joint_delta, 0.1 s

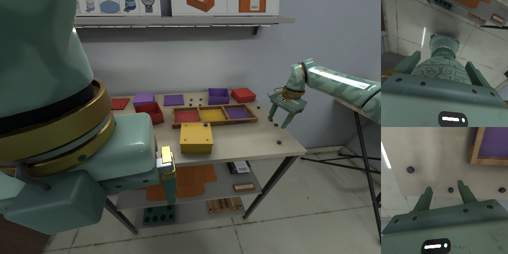R joints 106 59 -94 63 -122 109 -130, 576 -499 47, 0 1 -100, 99 17 0, 62. L joints 148 23 -89 127 164 -97 130, 281 50 227, 0 0 -100, 0 -100 0, 110. Torso joints 232. Base. Head -13 40. Camera 196 -19 415, 74 -17 -65, -22 -98 0

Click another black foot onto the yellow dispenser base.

R496495500486502495493500 L499500500500500500500500 B500500500
